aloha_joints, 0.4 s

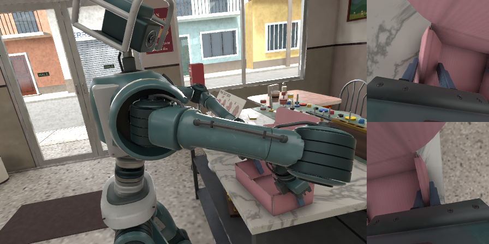R joints 81 44 -113 107 -132 57 -100, 484 -188 29, 41 1 -91, 2 -100 0, 9. L joints 79 22 -108 100 -127 61 -89, 470 26 38, 35 -13 -93, -2 -99 14, 45. Torso joints 443. Base. Camera 14 -673 530, 22 93 -30, 96 -26 -11
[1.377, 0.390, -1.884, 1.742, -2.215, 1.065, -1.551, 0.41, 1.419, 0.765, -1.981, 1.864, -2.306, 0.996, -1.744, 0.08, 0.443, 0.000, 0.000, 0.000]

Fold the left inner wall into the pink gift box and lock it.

[1.372, 0.340, -1.906, 1.713, -2.278, 1.125, -1.490, 0.41, 1.416, 0.771, -1.982, 1.868, -2.315, 0.979, -1.751, 0.00, 0.443, 0.000, 0.000, 0.000]
